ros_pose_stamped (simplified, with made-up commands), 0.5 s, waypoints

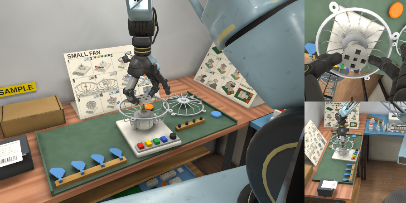R 723 2 157, 2 -3 -100, 45 -89 4, 54, tips 0 -40 165, 30 106 171, 0 37 165, -30 106 170. Camera -49 235 566, 84 -29 -46, -32 -95 1
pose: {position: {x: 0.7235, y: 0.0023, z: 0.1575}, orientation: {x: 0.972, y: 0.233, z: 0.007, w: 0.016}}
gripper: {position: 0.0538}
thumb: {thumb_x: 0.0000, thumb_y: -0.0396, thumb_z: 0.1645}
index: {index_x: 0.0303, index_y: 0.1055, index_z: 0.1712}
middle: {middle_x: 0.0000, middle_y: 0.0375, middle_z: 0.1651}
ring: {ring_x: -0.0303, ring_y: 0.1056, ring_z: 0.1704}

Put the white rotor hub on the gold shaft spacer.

pose: {position: {x: 0.7238, y: 0.0032, z: 0.1513}, orientation: {x: 0.974, y: 0.227, z: 0.008, w: 0.019}}
gripper: {position: 0.0391}
thumb: {thumb_x: 0.0000, thumb_y: -0.0377, thumb_z: 0.1646}
index: {index_x: 0.0303, index_y: 0.1054, index_z: 0.1713}
middle: {middle_x: 0.0000, middle_y: 0.0339, middle_z: 0.1643}
ring: {ring_x: -0.0303, ring_y: 0.1061, ring_z: 0.1702}
